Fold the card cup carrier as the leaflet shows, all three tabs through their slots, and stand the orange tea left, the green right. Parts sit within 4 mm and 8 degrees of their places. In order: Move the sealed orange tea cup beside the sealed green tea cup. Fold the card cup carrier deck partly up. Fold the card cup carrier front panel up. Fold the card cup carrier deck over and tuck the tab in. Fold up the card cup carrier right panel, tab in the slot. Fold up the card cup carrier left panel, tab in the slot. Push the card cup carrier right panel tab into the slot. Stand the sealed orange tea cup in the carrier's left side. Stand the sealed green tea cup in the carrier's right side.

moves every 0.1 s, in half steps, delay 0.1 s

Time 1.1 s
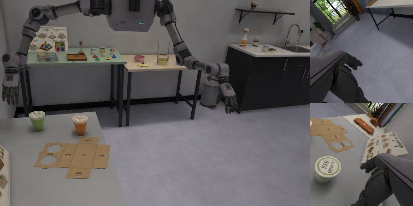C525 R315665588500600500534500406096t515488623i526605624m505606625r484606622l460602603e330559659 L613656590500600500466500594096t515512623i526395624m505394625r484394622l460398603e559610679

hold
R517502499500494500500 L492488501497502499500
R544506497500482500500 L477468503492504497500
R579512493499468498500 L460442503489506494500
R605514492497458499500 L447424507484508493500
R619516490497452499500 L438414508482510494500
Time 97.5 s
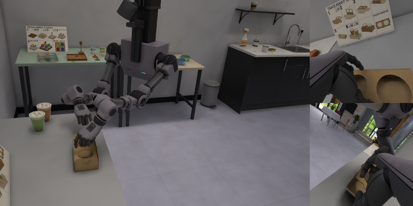C525 R422691564519596478546471416017t516524608i523568610m505543574r489539566l473538559e420684663 L427689522486597518568497573050t515498624i525409625m505456574r489460566l473463560e486659600

R499502503t500499500i500499500m500501500r500501500l500499500
Rt500499501i500502501
Rm500500501
R500500500
hold
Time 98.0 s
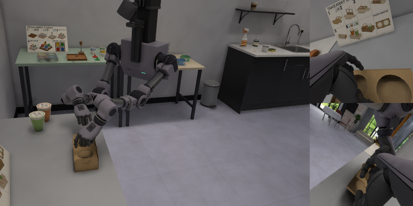C525 R421692564519596479547472416017t516524609i523568610m505544575r489540566l473537560e420683662 L427689522486597518568497573050t515498624i525409625m505456574r489460566l473463560e486659600

hold
hold
hold
R498500501
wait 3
R500506500 L502508495498498501500
R500514500 L503516490
R502524499 L503528492
R502530499 L500530496
R502526499 L501530502
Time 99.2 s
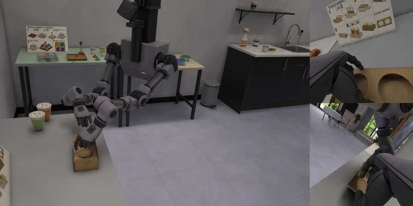C525 R421695564519596479547472416017t516524609i523568610m505544575r489540566l473537560e420684663 L427693520485597517568498574050t515498624i525409625m505456574r489460566l473463560e487659600

R500520500498500501500 L502522506
R500516500 L502518506
R501516502 L503520507
R502514499
R502512495
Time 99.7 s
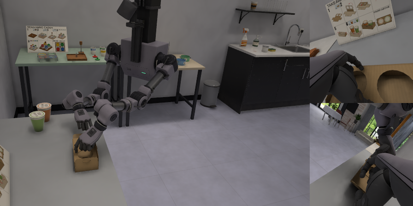C525 R421700564519596478547472417017t516524609i523568610m505544575r489540566l473537560e421685665 L427696520484597516568499574051t515499624i524410625m505456574r489460566l473463560e488661601

R504506490
R507502486
R507500486 Li500500501
R504500490
R502500495
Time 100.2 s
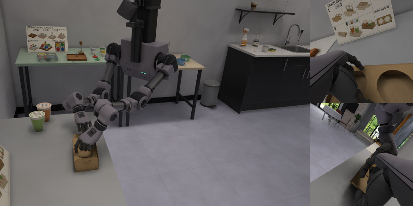C525 R423701560519596478547472417017t516524609i523568610m505544575r489540566l473537560e421684662 L427696520484597516568499574051t515498624i524409626m505456574r489460566l473463560e488661601

R503498497 Li500499500
R505490491499500498500 Lt500499501
R508482484497500497500
R510480477
R511482474
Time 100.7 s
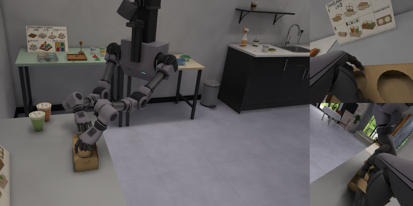C525 R423699557520595477547470417017t516524609i523568610m505544575r489540566l473537560e421682660 L427696520484597516568499574050t515498625i524410626m505456574r489460566l473463560e488661601

R510488472 Lt500492500i499507500m500500498r500500498l500500499
R508492473 Lt501483500i499516500m500500497r500500497l500500497
R509496479 Lt501475499i498524499m500500497
R508498484 Lt501478499i499521499m500500497r500500497
R506500489t500501499 Lt500488499i499509499m500500497r500500497l500500498
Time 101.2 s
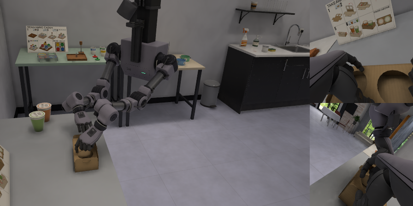C525 R426696550520595477547470417017t516524609i523568610m505544575r489540566l473537560e421676654 L427695520484597516568499574035t516490625i523423626m505456571r489460564l473463557e488661601

R502500495 Lt499510499i502481500m500500503r500500503l500500503
R500500496 Lt498514499l500500503
R502500495 Lt498515499i502482500
Rt499501500 Lt498513499i502482500
Li502481499
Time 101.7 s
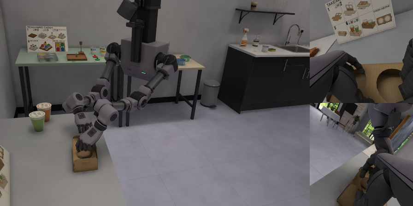C525 R427696547520595477547470417017t516524608i523568610m505544575r489540566l473537560e421674652 L428696520484597516568499574045t515498624i524420625m505456574r489460566l473463560e488661601

L500520506502500499500i502482499
Rt499502500 Li502481498
R499500503 L501520508i501483498
R500494504 Lt498505499i501485498
R499484507t500503499 L503516507t498503500i500497500
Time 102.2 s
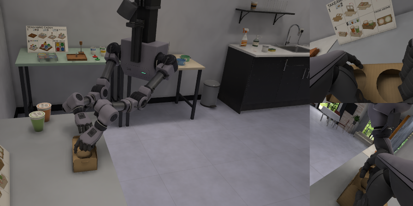C525 R427695547520595477547470417018t515523609i523568610m505544575r489540566l473537560e421675653 L427696520484597516567499574058t515501624i525401624m505456574r489460566l473463560e488661601

R500468511t500503499 L502508506t499502500i500501501
R498458512 L501496502t499501500i499505501
R499460509t500499500 L497480499i499508501
R498468505 L497466499t500497500i499509501
R498482501 L499462498t501496500i499507501
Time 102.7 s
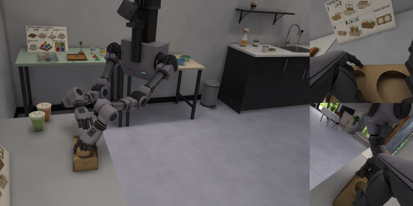C525 R426688549520595477547470417015t515526608i523568610m505544575r489540566l473537560e421674652 L428695520485597517567497574059t514502624i525402625m505456574r489460566l473463560e487659600

L500468500
R501502502 L500480500
Li500501500
hold
hold
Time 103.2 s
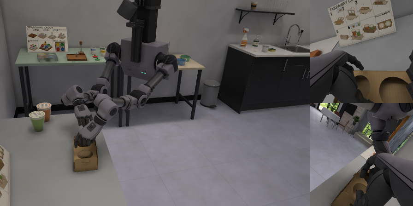C525 R426685550520595477547470417016t515525608i523568610m505544575r489540566l473537560e420673652 L427688520485597517567498574051t515498624i525409626m505456574r489460566l473463560e487658600

hold
R491500525498502501500 L495496513497514499500t500501500i500499500
R478500557495506504500 L487490527492532497500t500504500i500495500
R464504591495510509500 L479484543488550496500t501508500i501492500
R457504613495512509500 L474480554485562495500t500510500i501490500
R454502620495514509500 L471476557484566498500t500510499i501491499
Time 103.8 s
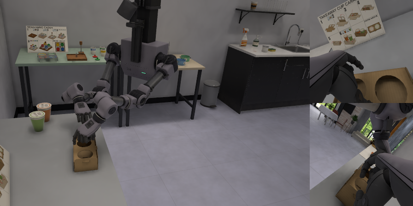C525 R422685559516595473545469416016t515525608i523568610m505544575r489540566l473537560e421681660 L425686525490598515581500559057t515502624i525404626m505456574r489460566l473463560e486658600

R452502621496514510500 L471476557485566500500t500506499
R452502621496514510500 L473476556485568500500
R451502624496512510500 L475478556486566502500
R452502621496512510500 L478482546488554503500
R453502617496512510500 L485488532493538503500
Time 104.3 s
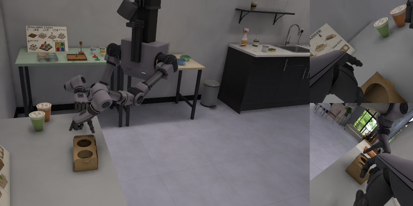C525 R408685593503594466536468413016t515525608i523568610m505544575r489540566l473537560e409696694 L418680540496600503600504498071t515512623i526395625m505456574r489460566l473463560e481654602

R463500595497510508500 L492494516497520503500
R473500572498508505500 L498498505498508501500
R487502536499504503500 L500500500
hold
hold
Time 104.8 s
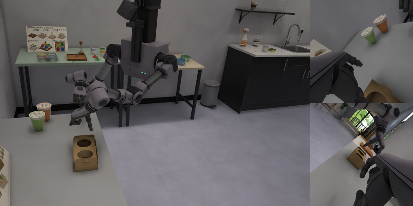C525 R400686612495593464532467411016t515525608i523568610m505544575r489540566l473537560e397694715 L416678543495600500599505484071t515512623i526395625m505456574r489460566l473463560e480654603

hold
hold
hold
R498500501
L498500501
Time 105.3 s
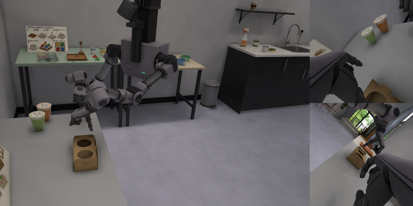C525 R400686612495593464532467411016t515525608i523568610m505544575r489540566l473537560e397694714 L416678543495600500599505485071t515512623i526395625m505456574r489460566l473463560e480654603

hold
hold
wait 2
B500500493
B500500481
B500500467
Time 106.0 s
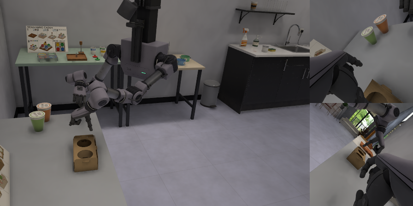C525 R399686612495593464531467411016t515525608i523568610m505544575r489540566l473537560e397694715 L415678543495600500599505484071t515512623i526395625m505456574r489460566l473463560e479654603

B500500454
B500500442
B500500433
B500500426
B500500423
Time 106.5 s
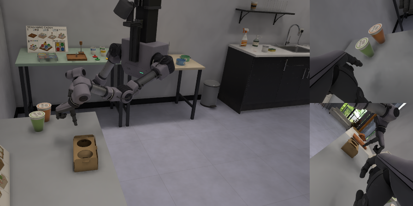C525 R385686632488593466513467406016t515525608i523568610m505544575r489540566l473537560e404694736 L386678562495600501593505465071t515512623i526395625m505456574r489460566l473463560e459653608

B500500422
B500500422
B500500425
B500500431
B500500442
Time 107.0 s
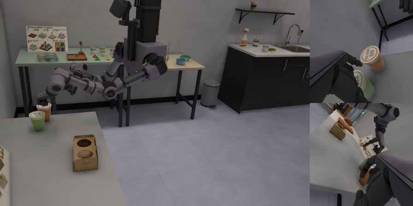C525 R371686664479593470487467406016t515525608i523568610m505544575r489540566l473537560e418694758 L353678596496600502580505441071t515512623i526395625m505456574r489460566l473463560e436653620

B500500452
B500500464
B501500477
hold
hold
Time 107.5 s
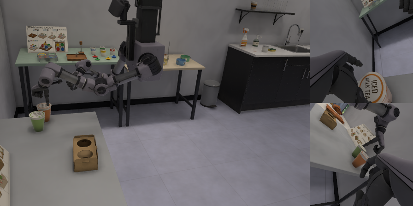C525 R368686680475593473475467409016t515525608i523568610m505544575r489540566l473537560e425694766 L341679615496600503572505430071t515512623i526395625m505456574r489460566l473463560e428654626

hold
L500500500502500499500
hold
L500500500
hold
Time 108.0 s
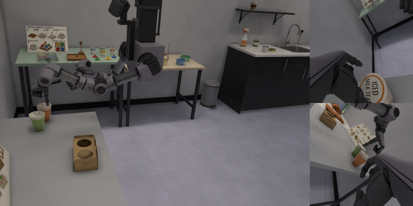C525 R368686680475593473474467409016t515525608i523568610m505544575r489540566l473537560e425694766 L341678615496600504571505430071t515512623i526395625m505456574r489460566l473463560e428653626

hold
hold
hold
Lm500501502
Lm500499514
Li500499500m500484537
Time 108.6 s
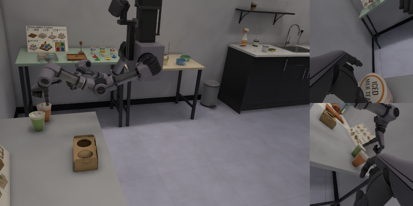C525 R368686680475593473474467409016t515525608i523568610m505544575r489540566l473537560e425694766 L341679615496600504571505430071t515512623i526395625m505457578r489460566l473463560e428653626

Lm500453547
Lm500441536
Lm500457514
Lm500476501
hold
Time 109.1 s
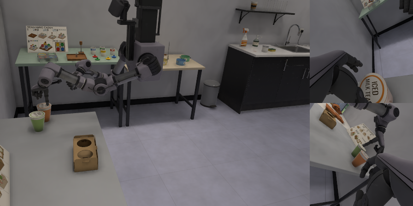C525 R368686680475593473474467409016t515525608i523568610m505544575r489540566l473537560e425694766 L341679615496600504571505430096t515512623i526396625m505400626r489460566l473463560e428653626

hold
L502506499
L504516498
L504530500500498500500
L503538501
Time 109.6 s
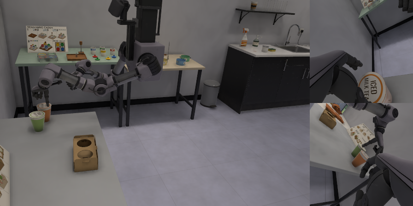C525 R368686680475593473474467409016t515525608i523568610m505544575r489540566l473537560e425694766 L341682615496600504572505431096t515512623i526396625m505394625r489460566l473463560e428655626

L503540501
L500536500
L499528498
L499522498
L500514500
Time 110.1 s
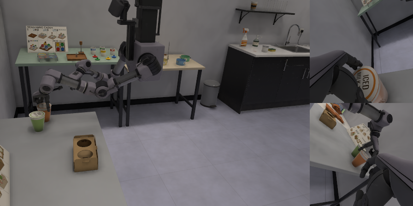C525 R368686680475593473474467409016t515525608i523568610m505544575r489540566l473537560e425694766 L342690615496600504572505431096t515512623i526396625m505394625r489460566l473463560e430658627

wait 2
L500500500
hold
Lt500498500i500502500m500503500
Lt500495501i499505500m500506500
Lt500492501i499508500m500509500
Lt500490501i500497499m500510500
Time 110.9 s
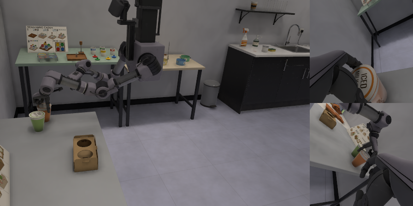C525 R368686680475593473474467409016t515525608i523568610m505544575r489540566l473537560e425694766 L342691615496600504572505431095t515509624i525401626m505398625r489460566l473463560e430659627

Lt500497501m500511500
Lt500501500m500511500
Li500499500m500511500
Lt500491501i500505501m500499500r500500499
Lt500484502i499507502m500499500r500500497l500500498
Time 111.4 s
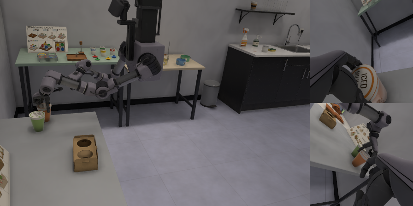C525 R368686680475593473474467409016t515525608i523568610m505544575r489540566l473537560e425694766 L342691615496600504572505431089t515507624i526396625m505410625r489460566l473463560e430659627

Lt500479502i499508502m500501500
Lt500487501m500506500r500500497l500500497
Li500507501m500509499r500500497
Ll500500498
Lr500500497l500500498
Li500503501m500508500r500500497l500500498
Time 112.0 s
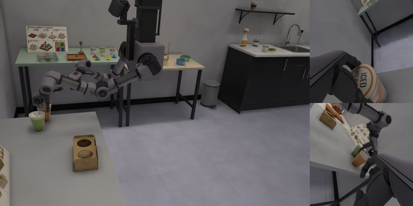C525 R368686680475593473474467409016t515525608i523568610m505544575r489540566l473537560e425694766 L342691615496600504572505431079t515499625i525403626m505408625r489460561l473462556e430659627

L500498500
L500492500r500499498l500499498
L500480500
L498462501
L497448499i500505501r500499499l500499498
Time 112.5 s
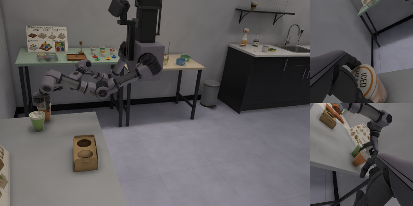C525 R368686680475593474474467409016t515525608i523568610m505544575r489540566l473537560e425694766 L342689615496600504572505431080t515499625i525401626m505407625r488459558l473462553e430658627

L497436499
L499432498
L500432500500498500500t501489501i500504501r500499499l500499499
L500430500500496500500
L498422501500494500500
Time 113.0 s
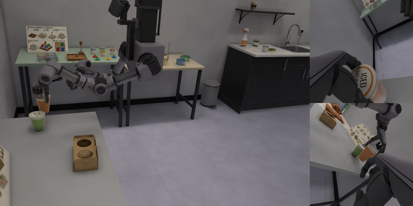C525 R368686680475593473474467409016t515525608i523568610m505544575r489540566l473537560e425694766 L342671615496600503573505432080t515499625i525402626m505408626r488458556l472460551e427652626

L504418494500490500500
L526432468500476500500
L550454438500464500500
L569476415502456499500
L575490409502454499500
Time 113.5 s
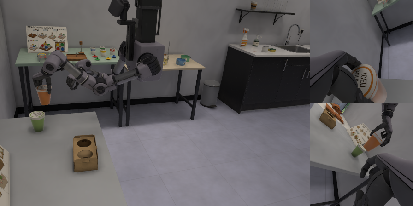C525 R368686680475593473474467409016t515525608i523568610m505544575r489540566l473537560e425694766 L349657607495600503585506447080t515499625i525401626m505408626r488458556l472460551e427652624

L578500405499452498500
L580504405499452498500
L581508402499452498500
L582510399499452498500
L581510402500452500500
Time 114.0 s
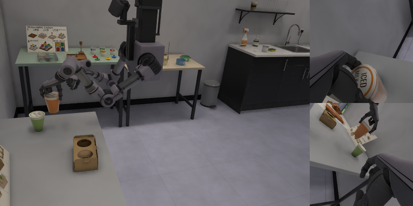C525 R368686680475593473474467409016t515525608i523568610m505544575r489540566l473537560e425694766 L369658582495600501599506488080t515499625i525401626m505408626r488458556l472460551e439666612

L581510402500454500500
L581512402499454498500
L580512400499452498500
L582512399500452500500
L583512401500452500500
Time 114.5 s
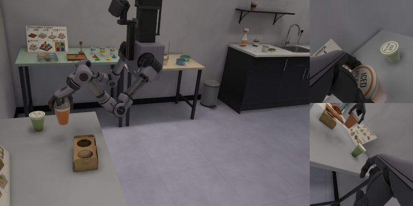C525 R368686680475593473474467409016t515525608i523568610m505544575r489540566l473537560e425694766 L393662555495600499594505534080t515499625i525401626m505408626r488458556l472460551e463675591

L583514401500452500500
L581514402500452500500
L583514401499452498500
L584512399499452498500
L580512400500452500500
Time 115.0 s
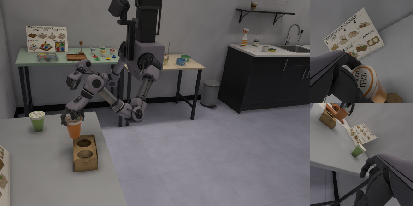C525 R368686680475593473474467409016t515525608i523568610m505544575r489540566l473537560e425694766 L412665532496600497574505567080t515499625i525401626m505408626r488458556l472460551e484673578

L576512406498454501500t499489501i500505501
L562510425497464499500
L546506444497474499500
L523502471500486500500
L507500491
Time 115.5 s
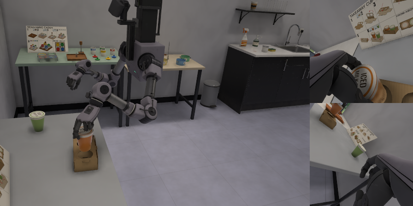C525 R368686680475593473474467409016t515525608i523568610m505544575r489540566l473537560e425694766 L429668512497600496549505587079t514499625i525402626m505408626r488458556l472460551e503666569

hold
hold
L500506500t502489501i500504501
L500516500
L499528503
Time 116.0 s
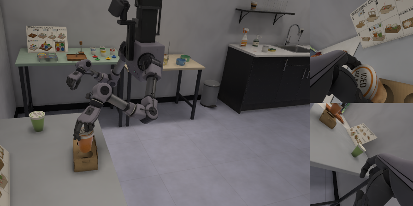C525 R368686680475593474474467409016t515525608i523568610m505544575r489540566l473537560e425694766 L429670512497600496549505587080t515499625i525402626m505408626r488458556l472460551e504666570

L499536503
L500540500
L501540497
L499538498
L497536499498500501500
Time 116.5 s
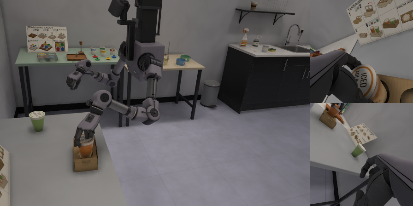C525 R368686680475593474474467409016t515525608i523568610m505544575r489540566l473537560e425694766 L429679513498600496549505587080t516499625i525402626m505408626r488458556l472460551e506669572

L498532501
L500530500
L502528499
L501524497t499489501i500504501
L499516498
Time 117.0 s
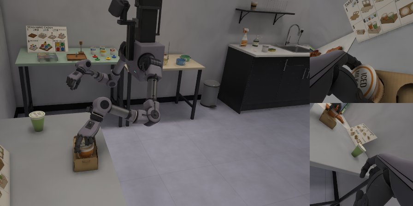C525 R368686680475593474474467409016t515525608i523568610m505544575r489540566l473537560e425694766 L429689513497600495549506587080t515499625i525401626m505408626r488458556l472460551e508674575

L500510500
hold
L500500500
hold
hold
L500502500t501492501i500504501m500506500
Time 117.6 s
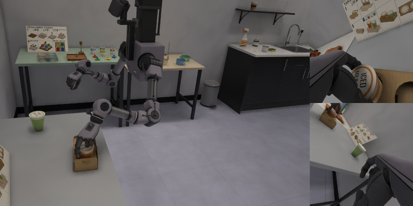C525 R368686680475593474474467409016t515525608i523568610m505544575r489540566l473537560e425694766 L429690513497600495549506587080t514499625i525401626m505408626r488458556l472460551e508674576

Lt500497500i500501500m500502500
Lt500501500i500499500m500499500
hold
Li500499500m500499500
Lt500500501m500499500
Lt500502501i500499500m500497500
Lt500507499i500498499m500491500r500501503l500501502
Lt501509498i500497499m500488500r500501505l501502505
Lt502508498i500496499r500501505l501502506
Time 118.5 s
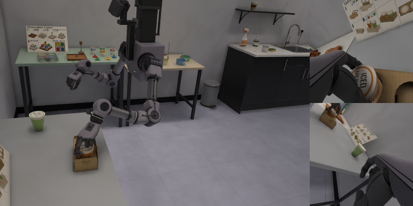C525 R368686680475593473474467409016t515525608i523568610m505544575r489540566l473537560e425694766 L429690513497600495549506587094t514508624i526398625m505400626r488458557l472461552e508674576

Lt501505498i501495498r500501506l500501505
L500500500t500501500i500497499r500501505l500500504
Lt500499501i500499500r500501504
hold
hold
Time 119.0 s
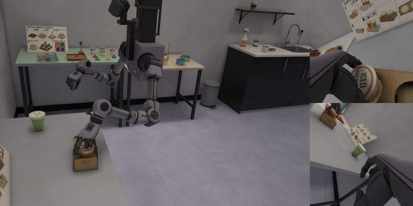C525 R368686680475593473474467409016t515525608i523568610m505544575r489540566l473537560e425694766 L429690513497600495549506587096t515514622i526393624m505394626r489460565l473462559e508674576

hold
Lt500499501
L500498500
L500494500i500501500
L500486500
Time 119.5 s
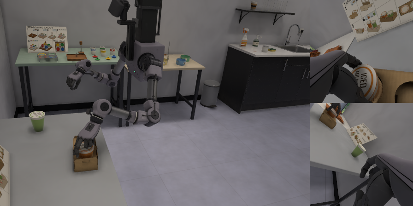C525 R368686680475593473474467409016t515525608i523568610m505544575r489540566l473537560e425694766 L429690513497600495549506587096t515512623i526394624m505394626r489460566l473462559e508674576

L500478500
L500468500
L500460500
L500452500
L500452500
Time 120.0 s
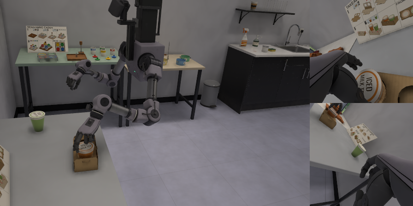C525 R368686680475593473474467409016t515525608i523568610m505544575r489540566l473537560e425694766 L429683513497600495549506587096t515512623i526395624m505394626r489460566l473462559e507672574

L500468500
hold
L500500500
hold
hold
hold
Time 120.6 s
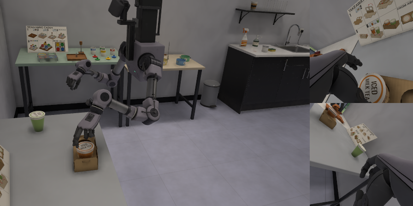C525 R368686680475593473474467409016t515525608i523568610m505544575r489540566l473537560e425694766 L429677513497600495549506587096t515512623i526395624m505394626r489460566l473462559e506669572

hold
L499500498
hold
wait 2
L482500518500508500500
L459500536500518500500
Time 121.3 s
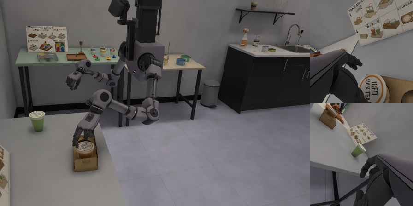C525 R368686680475593473474467409016t515525608i523568610m505544575r489540566l473537560e425694766 L428677513497600495550506586096t515512623i526395624m505394626r489460566l473462559e505670572

L431500559500530500500
L417502571500536500500
L407502579500540500500
L411502578500540500500
L409502578502540499500
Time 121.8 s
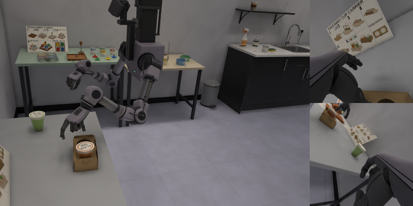C525 R368686680475593474474467409016t515525608i523568610m505544575r489540566l473537560e425694766 L409678529496600496572506570096t515512623i526395624m505394626r489460566l473462559e488677580

L409500578502540499500
L407500579500542500500
L407502579500542500500
L407502579500540500500
L409500578500540500500
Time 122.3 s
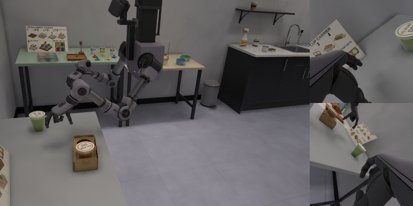C525 R368686680475593474474467409016t515525608i523568610m505544575r489540566l473537560e425694766 L383678551496600498593505536096t515512623i526395624m505394626r489460566l473462559e461678598

L410500576500540500500
L406502577501540502500
L408502577501540502500
L409502578500540500500
L411500578500538500500
